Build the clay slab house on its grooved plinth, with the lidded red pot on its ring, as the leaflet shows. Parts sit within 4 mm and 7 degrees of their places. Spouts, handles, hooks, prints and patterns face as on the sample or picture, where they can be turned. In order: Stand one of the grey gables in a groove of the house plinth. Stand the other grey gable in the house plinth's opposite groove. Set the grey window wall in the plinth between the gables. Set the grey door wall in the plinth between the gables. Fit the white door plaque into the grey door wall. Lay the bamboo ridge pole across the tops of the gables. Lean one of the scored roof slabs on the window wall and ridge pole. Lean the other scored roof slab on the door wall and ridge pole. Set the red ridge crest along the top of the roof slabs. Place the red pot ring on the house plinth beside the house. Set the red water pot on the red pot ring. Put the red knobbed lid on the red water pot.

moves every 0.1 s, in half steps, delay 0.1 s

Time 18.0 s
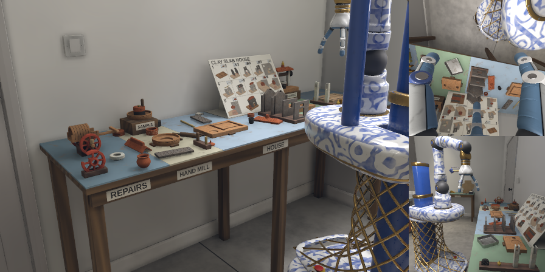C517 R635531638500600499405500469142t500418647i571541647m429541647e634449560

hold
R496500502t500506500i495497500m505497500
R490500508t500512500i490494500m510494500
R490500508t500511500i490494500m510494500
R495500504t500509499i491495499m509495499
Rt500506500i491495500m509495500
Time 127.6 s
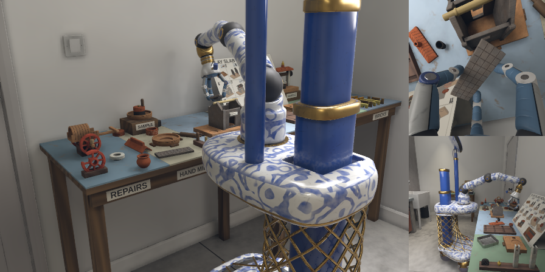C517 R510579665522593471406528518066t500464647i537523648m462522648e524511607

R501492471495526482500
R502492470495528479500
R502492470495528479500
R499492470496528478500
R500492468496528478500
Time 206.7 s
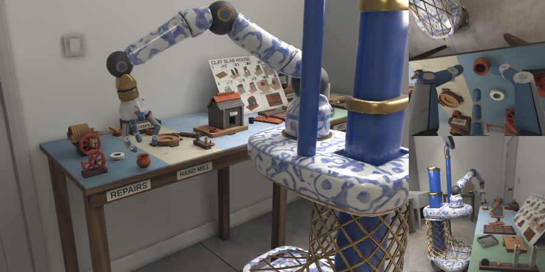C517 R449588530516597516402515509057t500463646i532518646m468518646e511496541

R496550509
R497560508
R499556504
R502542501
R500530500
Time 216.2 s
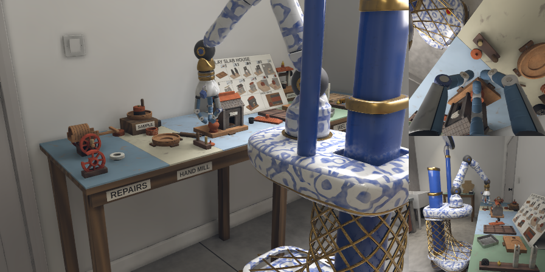C517 R503586586505600502424502565012t500486646i513508646m488507646e553467560

R504524481t500504498i495497498m506497497
R501522491498504503500t500496502i504502503m494503503
R500516497
R500510500
Ri502501501
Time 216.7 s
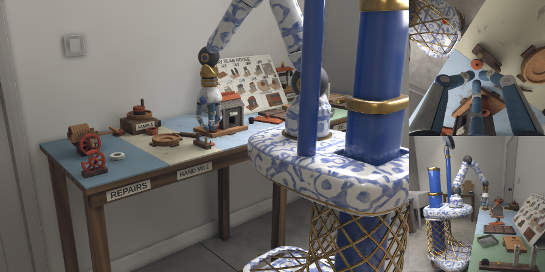C517 R503591582501600500429501570010t500486646i511506646m489506646e552468560

hold
hold
R500520500
R500542500
R500548500
R501540498
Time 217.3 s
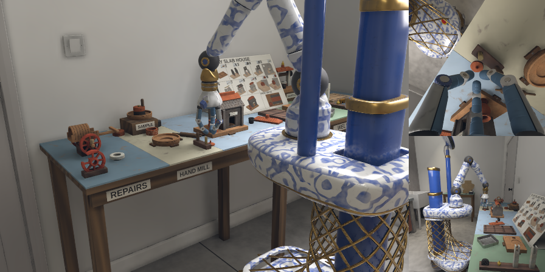C517 R503596583501600500429501570012t500486646i512507646m487507646e549469562

R501530498500500500500
R498520499
R500512500
R500508500
hold
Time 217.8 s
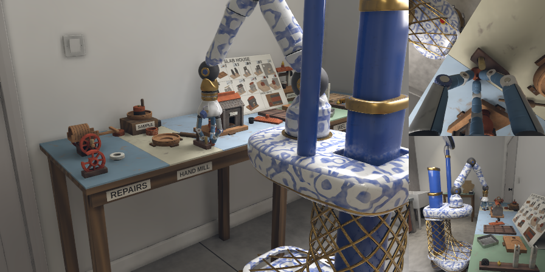C517 R503603582501600500429501570012t500486646i512507646m487507646e544472565

hold
Ri504502502
hold
R500496500i505502502
R500472500i505503502
R500444500i505502502
R505420493i501500500
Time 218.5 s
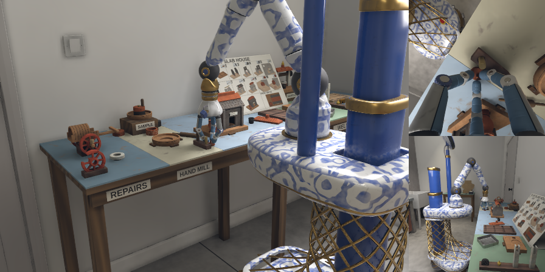C517 R503602582501600500429501571013t500486646i513508647m487507646e545472564

R509418484i499499499
R522446459i498499499
R535484437
R540510430
R534518438
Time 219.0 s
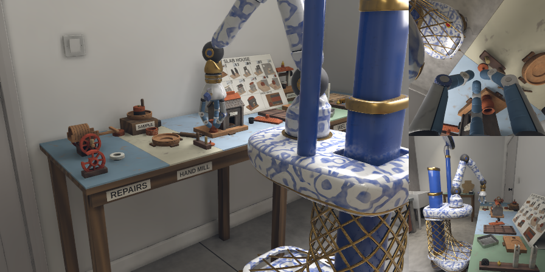C517 R508587574501600500429501570013t500486646i514507646m487507646e559465555

R524520456
R515516472
R508512486
R503508495
hold
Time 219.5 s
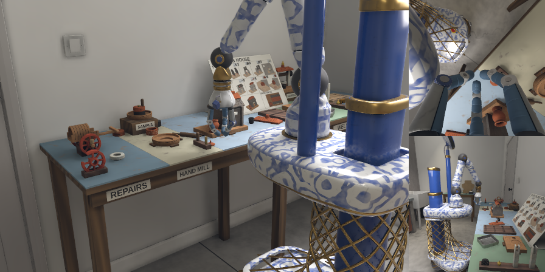C517 R514591564501600500429501571013t500486646i513507646m487507646e561464551

hold
hold
R488494479500498500500t500497500i502501500m498502500
R473488454500494500500
R462488432500490500500t500498500
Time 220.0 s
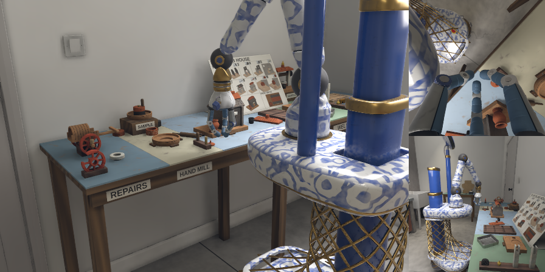C517 R513591563501600500429501570014t500485646i513507646m487507647e560464551

R454492419498488499500
R449494410498488499500
R446494406499486502500
R450494411499488502500
R458494424497490500500
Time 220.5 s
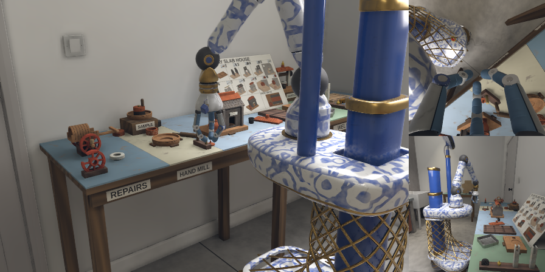C517 R501589541501600500422501562018t500483646i515508646m485509647e554465547

R468496445497492500500
R478496465499494502500
R490498483
hold
hold
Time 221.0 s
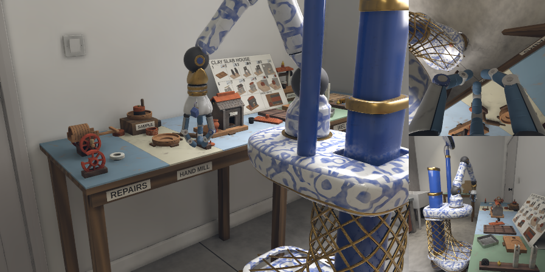C517 R494588528501600500418501557018t500483646i515508646m485509647e548467545

hold
B500499500
B500492500
B500479500
B500466500
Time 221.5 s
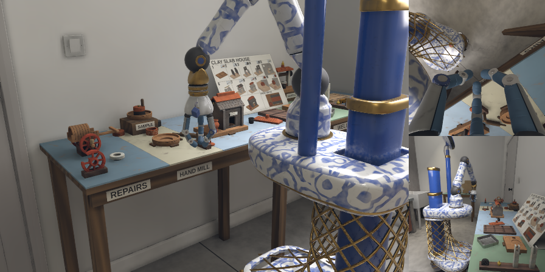C517 R495588529501600500418501557018t500483646i515508646m485509647e549467545

B500455500
B500448500
B500446500
B500450500
B500457501
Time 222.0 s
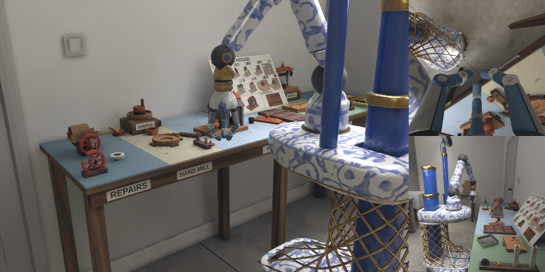C517 R516588545501600500418501557018t500483646i515508646m485509647e567467559

B500469500
B500482500
hold
hold
hold
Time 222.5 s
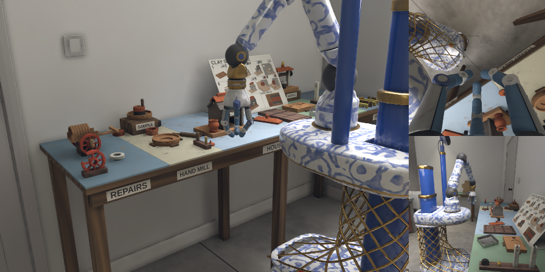C517 R525588551501600500418501557018t500483646i515508646m485509647e579467568

hold
hold
hold
R500510500
R500518503
R500518503
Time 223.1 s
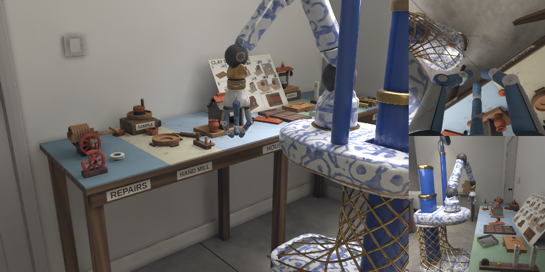C517 R524589551501600500418501557018t500483646i515508646m485509647e578468568

R500512500
hold
hold
hold
R509496480
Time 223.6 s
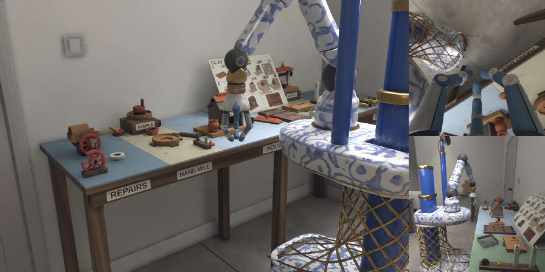C517 R524592551501600500418501557018t500483646i515508646m485509647e576469568

R517492455
R523492440
R521498439
R519500449
R513500465
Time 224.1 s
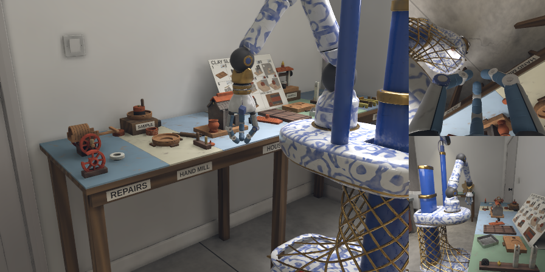C517 R528591541501600500418500557018t500483646i515508646m485509647e578468564

R507500483
hold
hold
hold
B500496500
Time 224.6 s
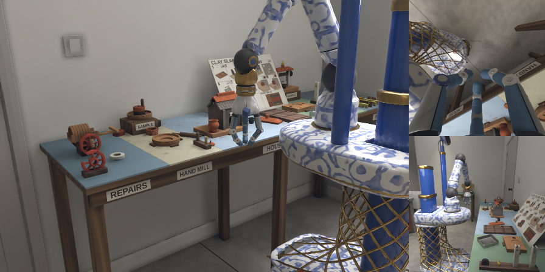C517 R530591536501600500418501557018t500483646i515508646m485509647e578468562

B500486500
R502498501 B500471500
B500458499
B500451499
B500451499
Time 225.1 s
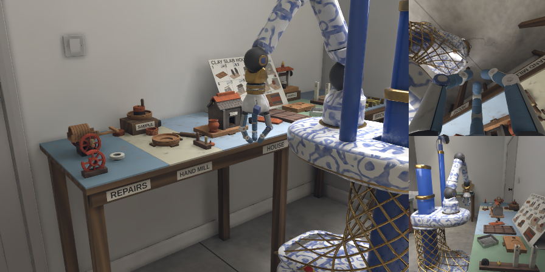C517 R541591544501600500418501557018t500483646i515508646m485509647e587468569

B500457500
B500467500
B500482500
hold
hold
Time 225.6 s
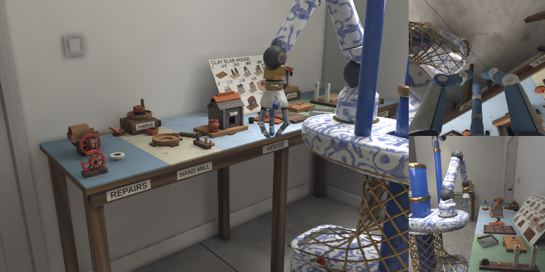C517 R555590555501600500418501557018t500483646i515508646m485509647e603468581

hold
hold
hold
R501500496
R508500474
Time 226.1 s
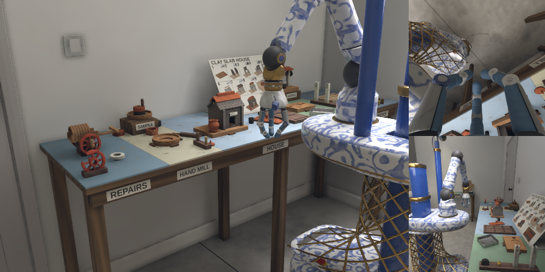C517 R554591554501600500418501557018t500483646i515508646m485509647e602468580

R517500451
R521500439
R520500441
R515500454
R511502471
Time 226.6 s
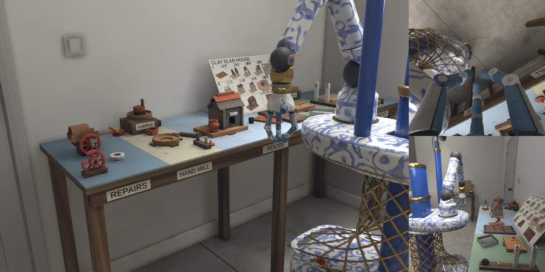C517 R559591542501600501418500557018t500483646i515508646m485509647e602468576

R506504485
R503504492
hold
hold
hold
R513496482500492500500
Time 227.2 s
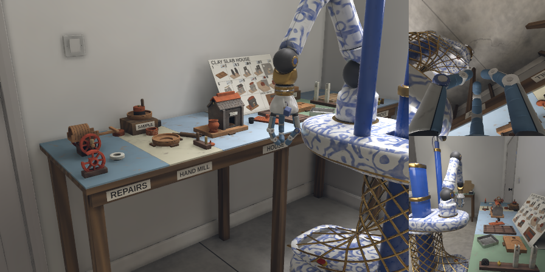C517 R560592539501600500418500557018t500483646i515508646m485509647e601469574

R525494461500486500500
R534494448500482500500
R536496445500480500500
R532498454500482500500
R521500471500490500500
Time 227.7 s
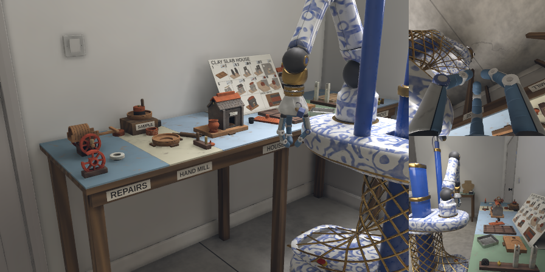C517 R566591529500600501411500546018t500483646i515508646m485509647e603469571

R510500485498494499500
hold
hold
hold
B500496500
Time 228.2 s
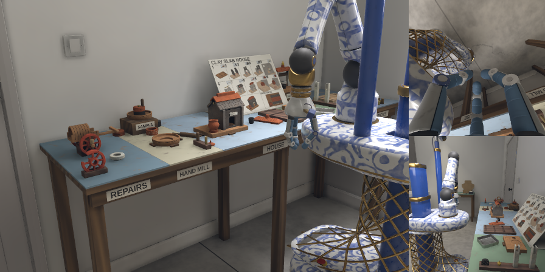C517 R569591525501600500409501541018t500483646i515508646m485509647e603469570

B500485500
B500472500
B500465500
B500468500
B500481500
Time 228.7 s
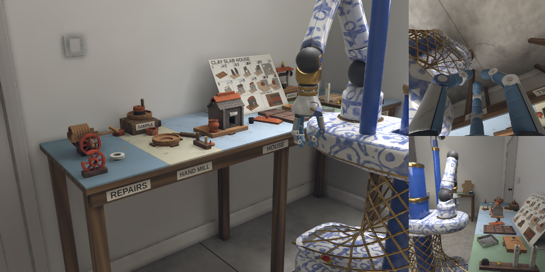C517 R577591531501600500409501542018t500483646i515508646m485509647e611469575

hold
hold
hold
hold
hold
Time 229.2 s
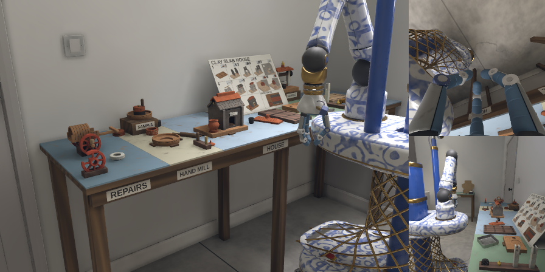C517 R581591534501600500409501542018t500483646i515508646m485509647e615469578

R502500497500498500500
R515500479500492500500
R530500458500484500500
R535500447500482500500
R534500448500482500500
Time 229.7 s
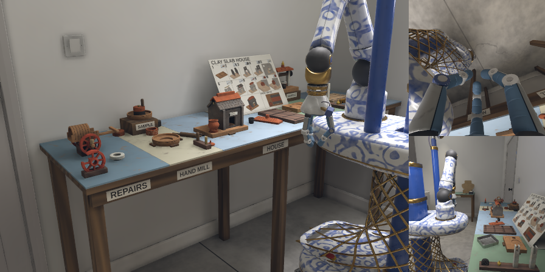C517 R584591530501600500407501536018t500483646i515508646m485509647e615469576

R528502461500486500500
R517502475500490500500
R509504487
R505504493
hold
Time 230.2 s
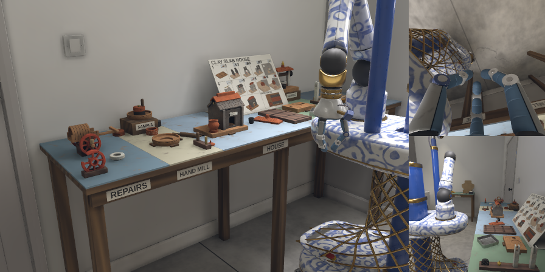C517 R590591521501600501403500526018t500483646i515508646m485509647e614471572

hold
hold
R514496488
R528492474
R540494464500498500500
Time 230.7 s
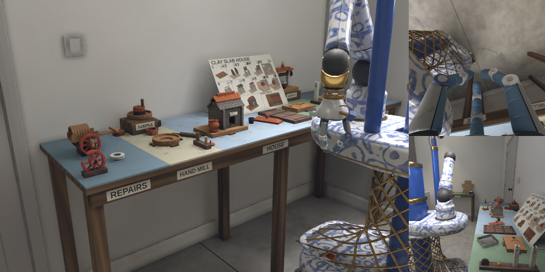C517 R592591519501600501403500526018t500483646i515508646m485509647e614471571

R541496466
R532498471
R522500479
R511500488
hold
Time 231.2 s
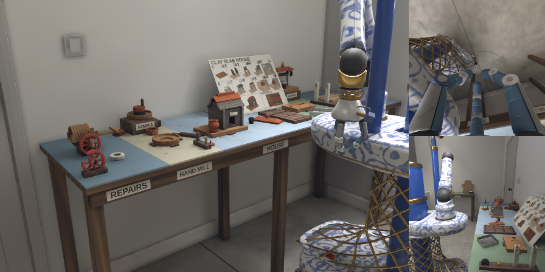C517 R600591512500600501403500525018t500483646i515508646m485509647e617471567

hold
hold
B500496500
B500485500
B500472500
B500464500
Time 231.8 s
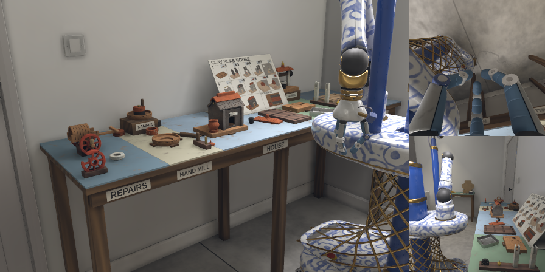C517 R602591513501600501403501525018t500483646i515508646m485509647e619471568

B500466500
B500478500
hold
hold
hold
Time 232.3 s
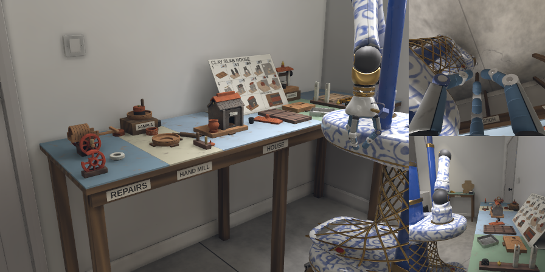C517 R613590521500600501403500525018t500483646i515508646m485509647e629471576

hold
hold
hold
R519500484
R535500468
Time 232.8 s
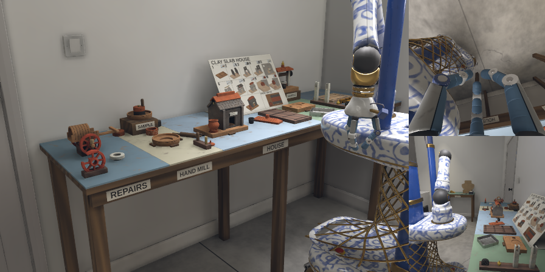C517 R613591520501600501403500525018t500483646i515508646m485509647e629471576

R541500463
R536500467
R527502475e493508485
R519504484e486508492
R507504493
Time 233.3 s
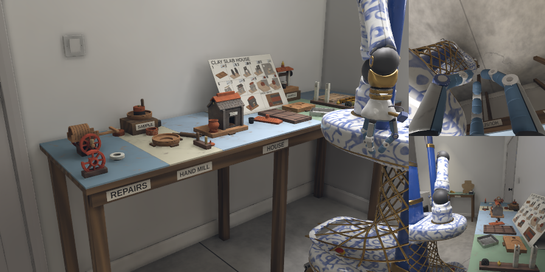C517 R622591512500600501403500525018t500483646i515508646m485509647e630473571

R503504495
R501504498
hold
hold
hold
R481494513500502500500t500502499i498499499m502498499
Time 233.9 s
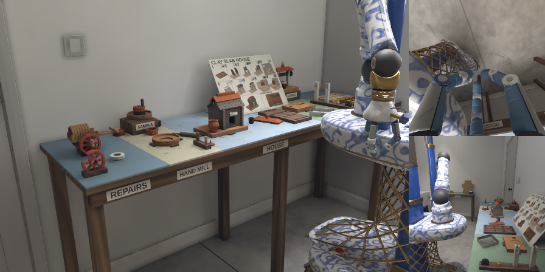C517 R622592512500600501403500525018t500483646i515508646m485509647e628474570

R456488528500506500500t500508496i489494494m511493494
R434488542500508500500t500502500i497499499m503498499
R418492550500510500500t500507497i490494495m510494495
R409496556500512500500t500513493i484491489m516491489
R407498559502512501500t500499501i502501502m498501502
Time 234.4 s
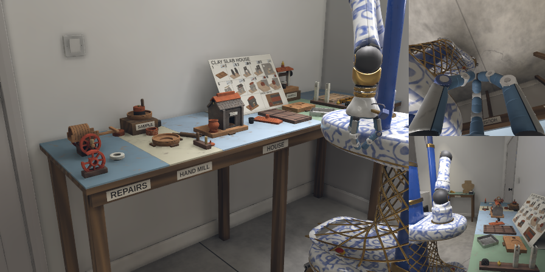C517 R610590519501600501405501530004t500488645i508505643m492504644e626472576

R407496559502512501500t500494504i507505505m493505505
R405496558502512501500
R404496560502512501500m496503502
R404496560502512501500
R406496561499512502500
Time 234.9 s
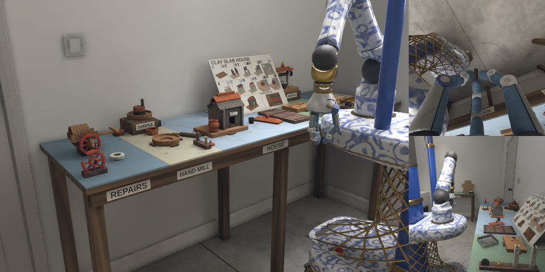C517 R585589534501600501409501541012t500486647i512507646m488507647e619473584

R406496561499512502500
R407496559502512501500
R408496558502512501500
R405496558500512503500
R406496561500512503500
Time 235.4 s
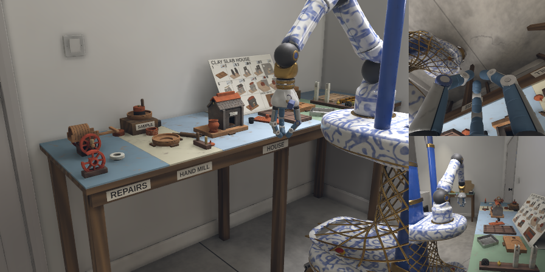C517 R560588549501600501414501550013t500485647i513507647m487507647e610478591

R407496559502512501500
R406496561500512500500
R408496558499512502500
R407496559500512503500
R406498561500512503500
